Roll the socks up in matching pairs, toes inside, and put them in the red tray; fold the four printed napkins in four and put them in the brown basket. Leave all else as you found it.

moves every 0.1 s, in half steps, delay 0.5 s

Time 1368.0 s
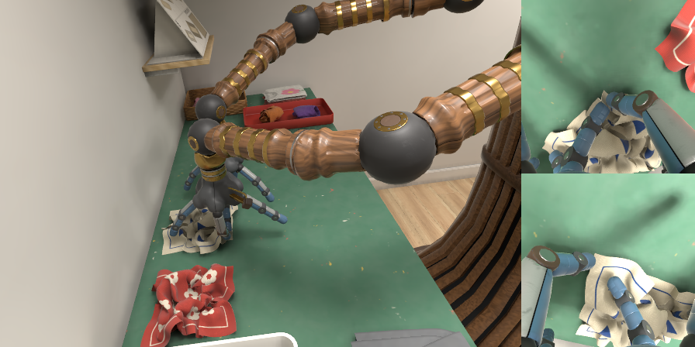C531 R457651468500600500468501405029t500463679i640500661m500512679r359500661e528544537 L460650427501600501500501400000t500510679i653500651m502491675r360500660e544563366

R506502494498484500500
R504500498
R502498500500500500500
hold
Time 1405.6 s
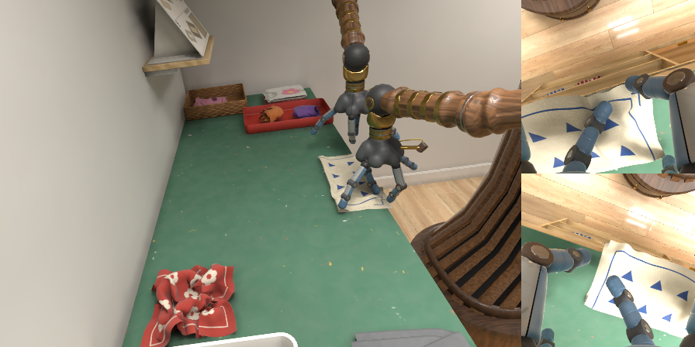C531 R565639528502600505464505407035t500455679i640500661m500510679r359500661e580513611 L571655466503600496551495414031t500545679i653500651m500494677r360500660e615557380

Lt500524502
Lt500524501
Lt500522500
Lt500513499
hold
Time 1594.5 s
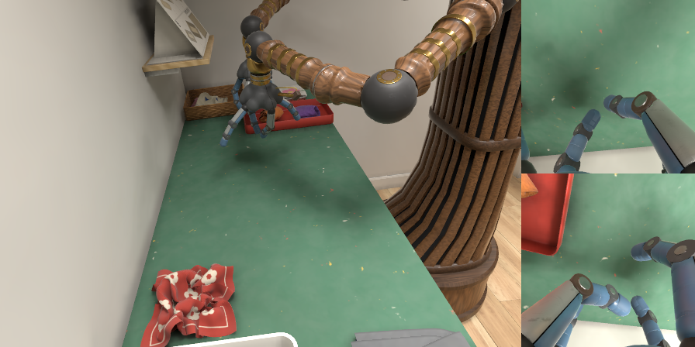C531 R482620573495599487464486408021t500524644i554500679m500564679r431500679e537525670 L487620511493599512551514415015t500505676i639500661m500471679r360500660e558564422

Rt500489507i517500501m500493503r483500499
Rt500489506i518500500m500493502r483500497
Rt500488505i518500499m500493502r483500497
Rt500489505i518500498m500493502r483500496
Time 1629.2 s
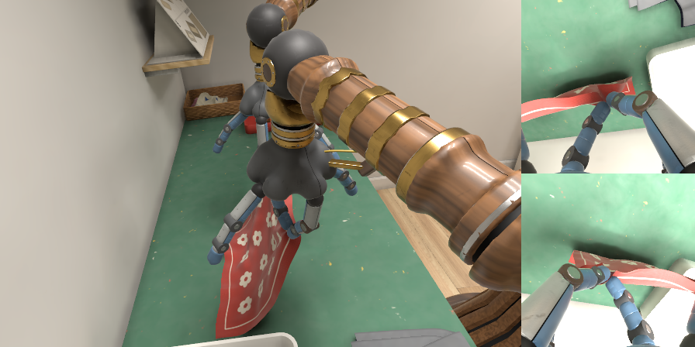C531 R495594425495599487465486407000t500490678i641500660m499509677r360500660e554507521 L500595366493599512551514415000t500510679i639500661m501492677r360500660e563544272

R502460500e496466494 L502460500e498462504
R502458500e496462494 L504458500e498460504
R502456500e496462494 L504456498e498460504
R504456500e496464494 L502456498e498460504
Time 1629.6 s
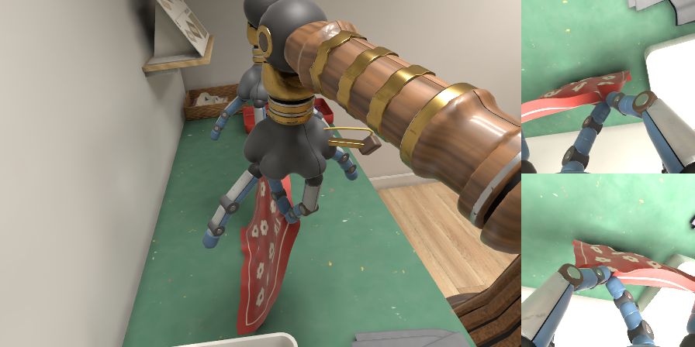C531 R495586425495599487465486407000t500490678i641500660m499509677r360500660e554498521 L500586366493599512551514415000t500510679i639500661m501492677r360500660e563536272

R504460498e496464494 L502460500e496460504
R502468498e496470494 L504468500e498466504
R502480500e494480494 L504480500e498476504
L502492500
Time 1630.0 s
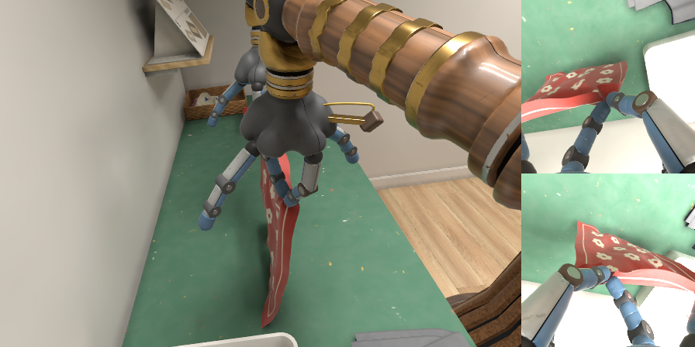C531 R495577425495599487465486407000t500490678i641500660m499509677r360500660e554489521 L500577366493599512551514415000t500510679i639500661m501492677r360500660e563527272

R502498500
hold
hold
hold
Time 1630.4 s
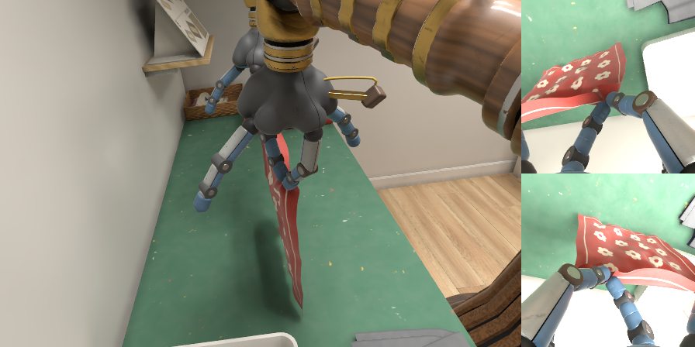C531 R495570425495599487465486407000t500490678i641500660m499509677r360500660e554482521 L500570366493599512551514415000t500510679i639500661m501492676r360500660e564519272

hold
hold
hold
B499496500
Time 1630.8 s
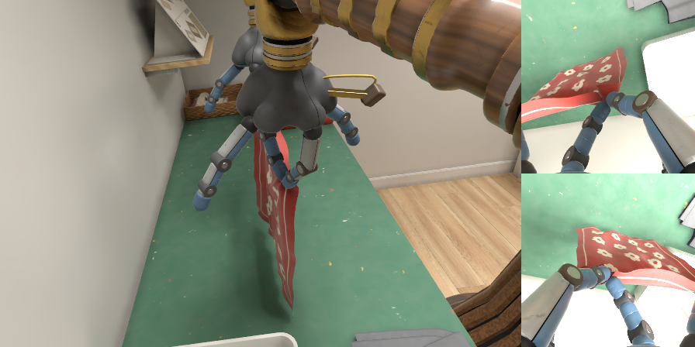C531 R495571425495599487465486407000t500490678i641500660m499509677r360500660e554482521 L500571366493599512551514415000t500510679i639500661m501492676r360500660e564519272

B496489500
B492480500
B489471500
B486463500
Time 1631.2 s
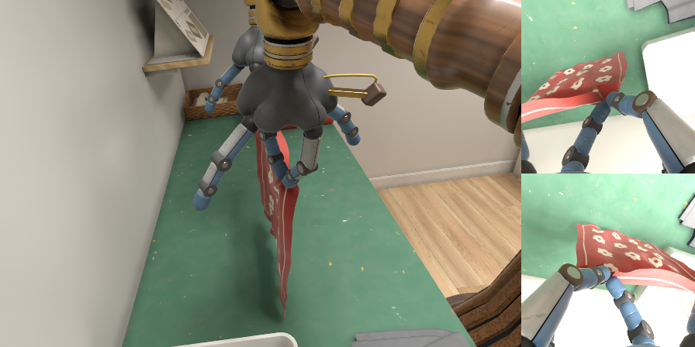C531 R495570425495599487465486407000t500490678i641500660m499509677r360500660e554481521 L500570366493599512551514415000t500510679i639500661m501492676r360500660e564519272

B484457500
B482451500
B480446500
B478443501
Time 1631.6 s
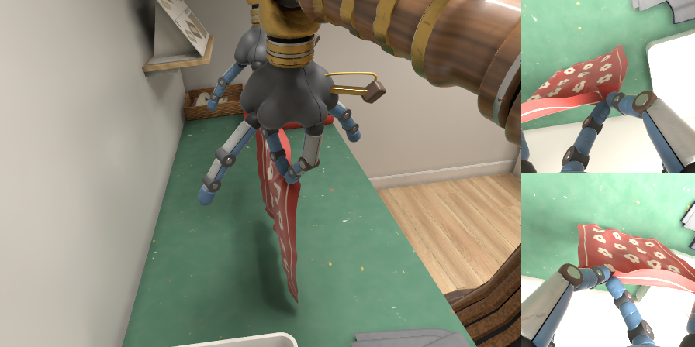C531 R497570432495599488465487407000t500490678i641500660m499509677r360500660e557481529 L503571373493599513551515416000t500510679i639500661m501492676r360500660e566519281

B477440500
B477438500
B477437500
B477438500
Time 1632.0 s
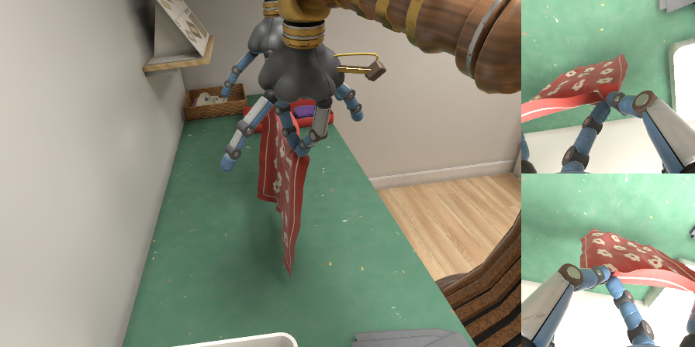C531 R504570455495599487465486407000t500490678i641500660m499509677r360500660e563481551 L509570396493599512551514415000t500510679i639500661m501492676r360500660e573519302

B477440500
B479444500
B481448500
B482454500
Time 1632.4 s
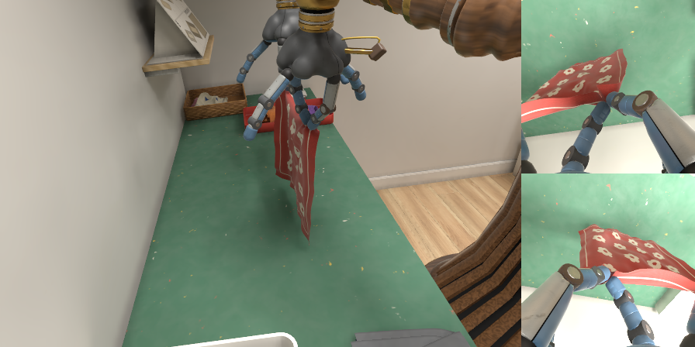C531 R513570482495599487465486407000t500490678i641500660m499509677r360500660e571481578 L518570423493599512552514416000t500510679i639500661m501492676r360500660e581519330

B485460500
B488468500
B491475500
B493483500
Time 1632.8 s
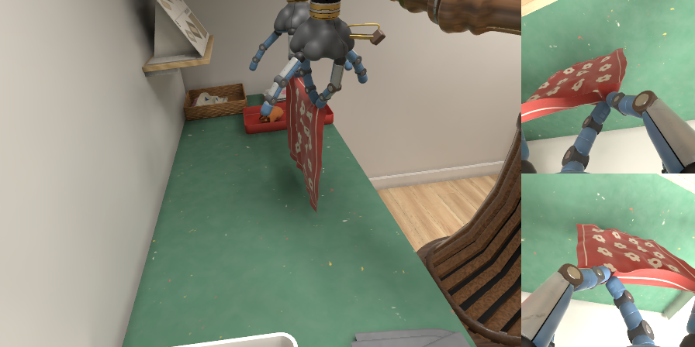C531 R520570509495599487465486407000t500490678i641500660m499509677r360500660e579482604 L526570450493599512551514415000t500510679i639500661m501492676r360500660e589519356

B497492500
hold
hold
hold
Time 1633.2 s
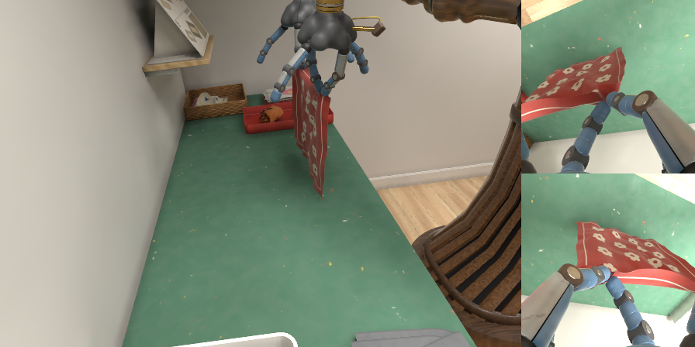C531 R525570524495599487465486407000t500490678i641500660m499509677r360500660e584482619 L530570465493599512552514415000t500510679i639500661m501492676r360500660e594519371

hold
hold
R504498502 L504498502
hold
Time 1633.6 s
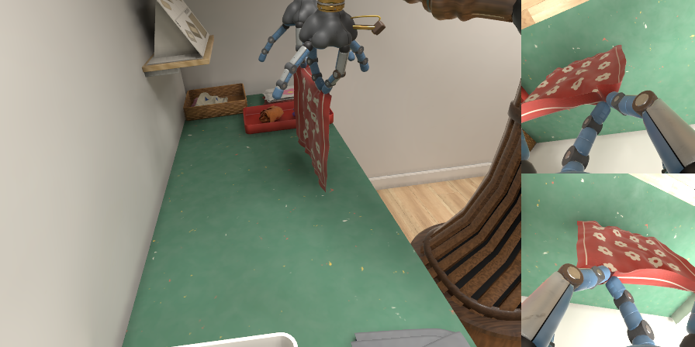C531 R525570525495599487465486407000t500490678i641500660m499509677r360500660e584482621 L531571466493599512552514416000t500510679i639500661m501492676r360500660e594519373

hold
hold
hold
hold
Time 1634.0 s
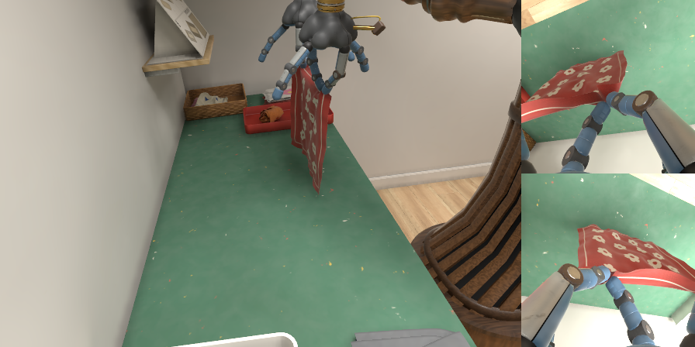C531 R525570526495599487465486407000t500490678i641500660m499509677r360500660e584481621 L531570466493599512551514415000t500510679i639500661m501492676r360500660e594519373

hold
hold
hold
hold
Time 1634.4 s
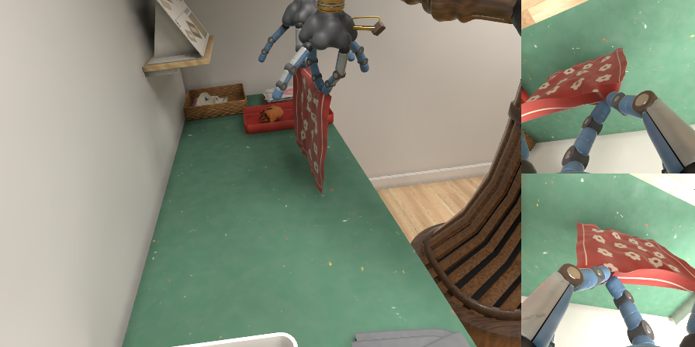C531 R525570525495599487465486407000t500490678i641500660m499509677r360500660e584482621 L531571466493599512552514416000t500510679i639500661m501492676r360500660e594519373

hold
hold
hold
hold
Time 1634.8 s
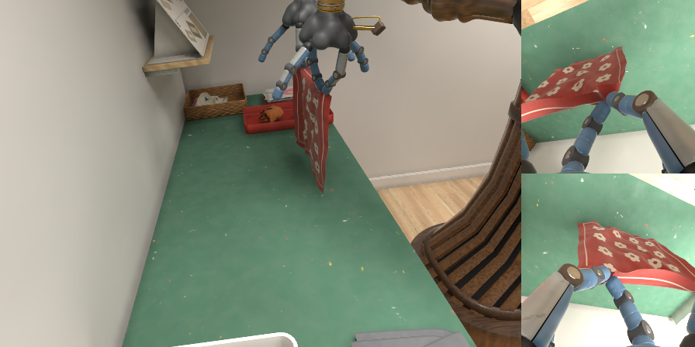C531 R525570525495599487465486407000t500490678i641500660m499509677r360500660e584481621 L531571466493599512552514415000t500510679i639500661m501492676r360500660e594519373

hold
hold
hold
hold
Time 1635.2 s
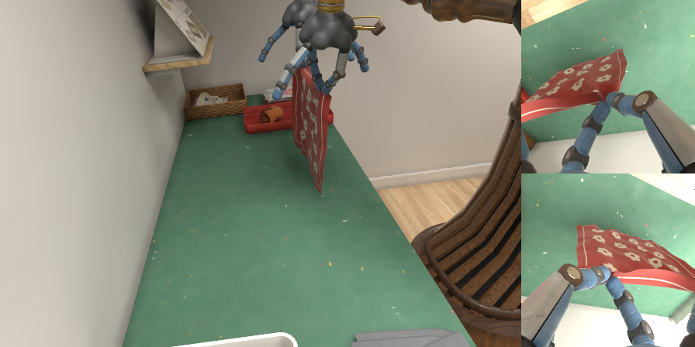C531 R525570525495599487465486407000t500490678i641500660m499509677r360500660e584481621 L531571466493599512552514416000t500510679i639500661m501492676r360500660e594519373

hold
hold
R522500497 L522498497
R544500493 L544500493
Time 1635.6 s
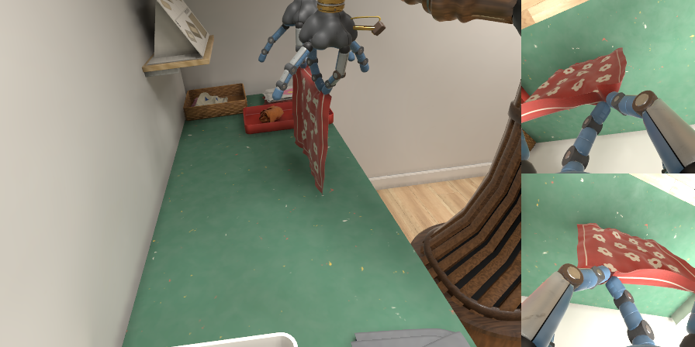C531 R525570525495599487465486407000t500490678i641500660m499509677r360500660e584481621 L531571466493599512552514415000t500510679i639500661m501492676r360500660e594519373

R552500493 L552500491
R552498493e504498506 L552500491
R550500493e504496506 L549500489
R548502493e504498506 L548502491
R550502493e504502506 L548504493
